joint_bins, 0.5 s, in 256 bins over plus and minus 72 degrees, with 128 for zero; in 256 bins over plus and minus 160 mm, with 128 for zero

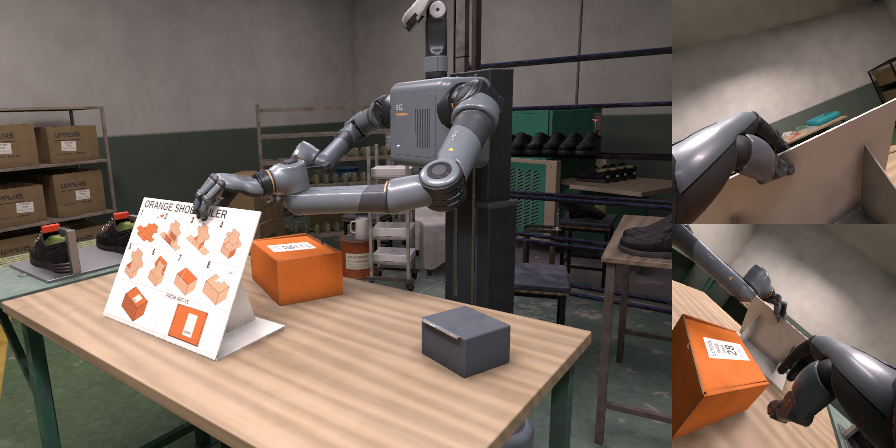R joints -23 80 -12 138 24 -11 35, 462 -204 986, 38 29 -88, 69 54 48, 40, tips 17 18 124, 26 75 125, 6 75 125, -15 75 121. L joints 42 35 -51 84 -25 -49 101, 757 106 1033, 69 -13 -71, -72 -25 -65, 0, tips 17 -40 124, 24 -56 125, 6 -53 125, -13 -51 121. Torso joints 695. Base. Camera 983 1286 1239, -41 -89 -21, -90 43 -4

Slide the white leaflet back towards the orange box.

124 132 133 127 130 132 129 151 128 120 128 129 136 128 128 137 128 127 137 128 128 128 128 128 128 128 128 0 127 138 132 129 122 131 128 125 130 128 128 128 128 128 128 128
